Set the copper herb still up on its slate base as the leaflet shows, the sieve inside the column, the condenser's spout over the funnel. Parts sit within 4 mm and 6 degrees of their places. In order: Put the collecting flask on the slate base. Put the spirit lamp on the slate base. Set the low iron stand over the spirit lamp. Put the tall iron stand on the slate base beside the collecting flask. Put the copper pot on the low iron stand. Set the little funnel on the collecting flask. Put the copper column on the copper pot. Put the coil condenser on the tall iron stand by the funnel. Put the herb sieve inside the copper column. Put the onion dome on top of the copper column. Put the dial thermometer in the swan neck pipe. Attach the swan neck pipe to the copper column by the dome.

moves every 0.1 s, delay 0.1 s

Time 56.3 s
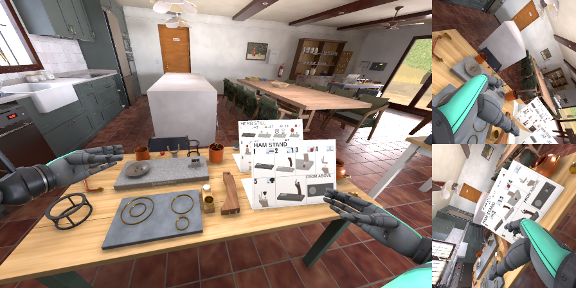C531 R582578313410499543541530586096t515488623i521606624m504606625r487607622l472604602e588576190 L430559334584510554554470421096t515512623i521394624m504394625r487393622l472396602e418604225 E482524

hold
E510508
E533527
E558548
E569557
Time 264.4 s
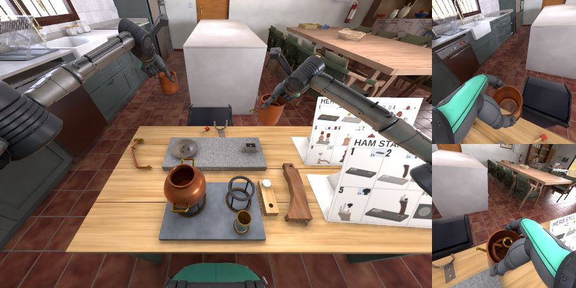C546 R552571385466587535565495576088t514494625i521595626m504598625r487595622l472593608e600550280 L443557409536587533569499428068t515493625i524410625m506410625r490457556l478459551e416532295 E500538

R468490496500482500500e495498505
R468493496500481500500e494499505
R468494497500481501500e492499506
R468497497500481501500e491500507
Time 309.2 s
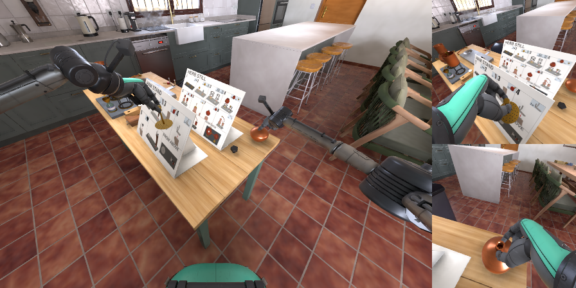C546 R558615397467587536574500567012t515527624i515563625m506544564r491541556l479541551e588563284 L446563359547587511524499403004t516467624i516441626m507455563r490457556l478458551e379538263 E500538

Rt500495500i500506500m500500502r499500503l500499501
Rt500495500m500498504r499499504l500498505
Rt500497500m500499507r499499507l500499504
Rt500501500m500500506l500499503
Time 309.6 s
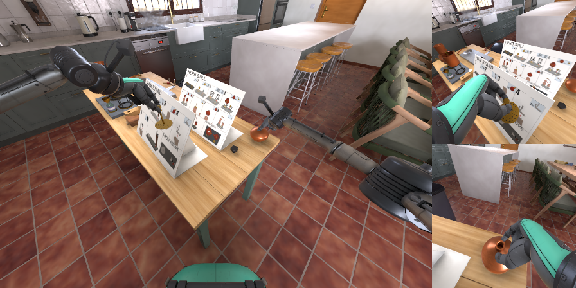C546 R558616397467587536574500567018t515522624i515569625m507543567r490540560l478539554e587563284 L446563359547588511524499403004t516467624i516441626m507455563r490457556l478458551e379538262 E500538

Rm500501506r500500504l500500502
hold
Rr500500502l501500502
hold
Rl501500502
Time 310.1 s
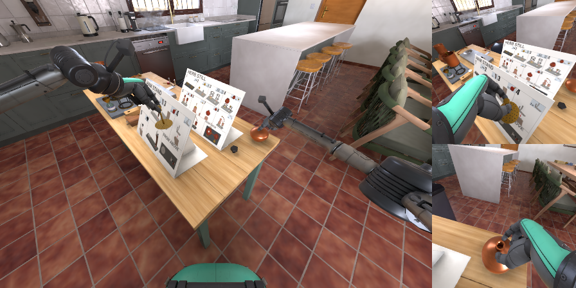C546 R558616397467587536574500567018t515524624i515570625m507543574r490540565l479539558e587563284 L446563359547588511524499403004t516467624i516441626m507455563r490457556l478458551e379538263 E500538

R500499500r500501501
R499499501l500500502
R498499501t500505500i500495500l500500501
hold
Rt500505500i500495500 Lt500487496
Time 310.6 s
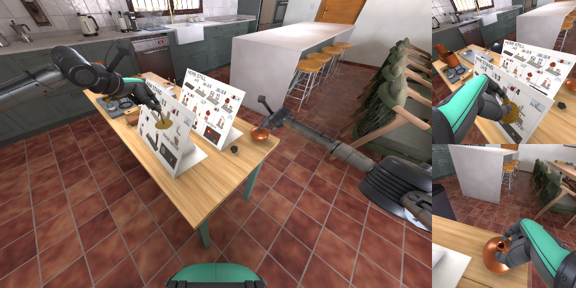C546 R557615398467587536574500567014t515526625i515568626m507543574r490540567l479539560e587563285 L446563359547588511524499403004t516467624i516441626m507455563r490457556l478458551e379538263 E500538

R500499500t500500499i500495500
Rt500499500i500495500
Rt500505499i500496499
Rt501515496i501488496m500500498r500500497l500500498
Rt502524492i503481492m500500497l501500497
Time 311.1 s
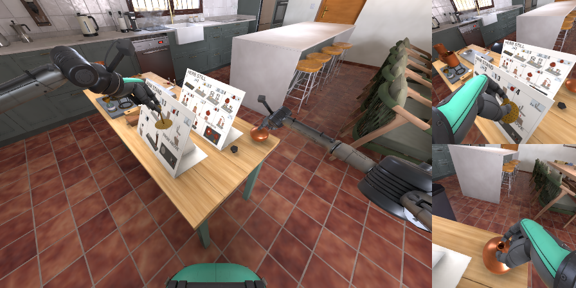C546 R557615398467587536574500567011t515527624i515563626m507543574r490540567l479539560e587563285 L446563359547588511524499403004t515467624i516441626m507455563r490457556l478458551e379538263 E500538

Rt503526491i504478491m500500497r500500497
Ri504478491m500500497r500500497l501501497
Rm500500497r500500497
Rm500500497r500500497l500500498
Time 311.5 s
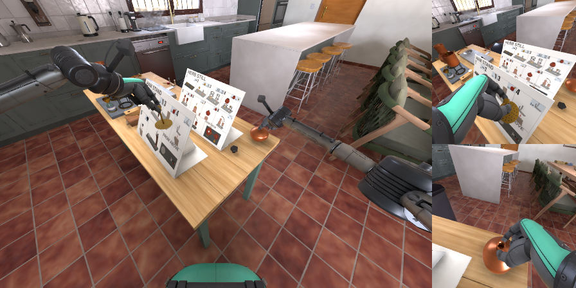C546 R557615398467587536574500567008t515530624i515562625m507544571r490540563l479539556e587563285 L446563359547587511524499403004t515467624i516441626m507455563r490457556l478458551e379538263 E500538

Rt502521493i503482493m500500497r500500497l500500498
R501492499t502512497i502490497m500500497l500500498 L500492501500499500500
R502477498t501511497i501491497m500500497r500501497l500501498e510490500 L501479501500497500500
R506462491t502512497i502489497m500500497l500501498e520485495 L505467503500495500500
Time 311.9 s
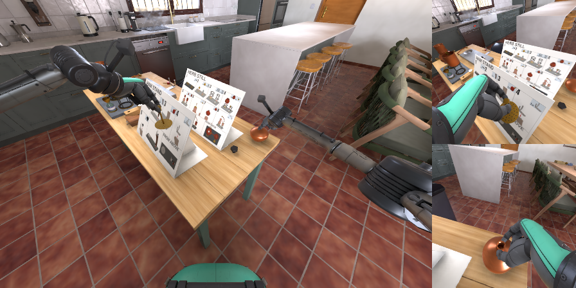C546 R557615397467587536574500567008t515530624i515562625m507544567r490540559l479540553e587563285 L446562359547588511525499403004t515467624i516441626m507455563r490457556l478458551e379538263 E500538

R512457479499500501500t502515496i502487496m500500497r500501498e529485487 L511460506500494500500
R517457471t502517495i503484495m500501498r500501498l500501499e534485480 L519459510501493501500
R519460467t502519494i503481493l500501499e534485476 L527465515501492501500
R519461466500500500500t502521493i503479492r500501499e532484475 L533475520501492501500
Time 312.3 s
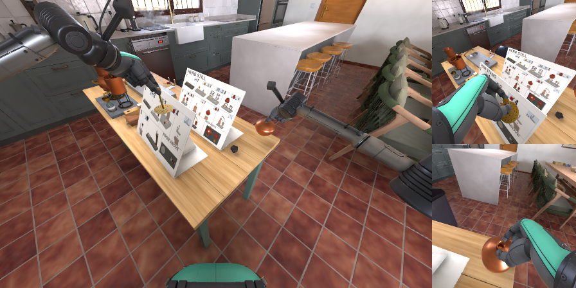C546 R562598390467587536574500567008t515530624i516563625m507544563r490541557l478541551e599556280 L451546362546587516533500406004t515467624i516441626m507455563r490457556l478458551e384533270 E500538

R519461466t503523492i504477491r499501499 L537484523501493500500e533487533
R519460467 L537492523501493500500e535489530
R519459467t503523492i504477491 L534496521501494501500e533492525
R518460467r500501500 L528499516501495501500e528494519
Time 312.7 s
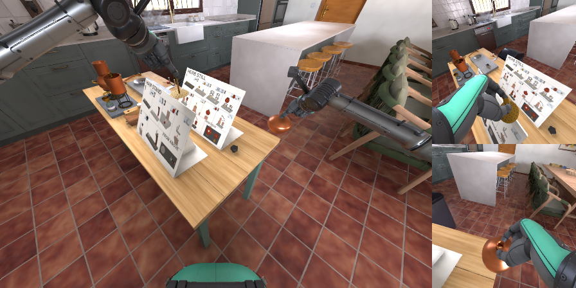C546 R570582376468587536574500567008t515531624i518562625m507545563r490543556l478542551e611549268 L465539372544588521543500410004t515467624i516441626m507455563r490457556l478458551e397528284 E500538

R517465469 L522500512501496500500
R514469474 L514499508501497500500
R511476480 L505500504
R507484487
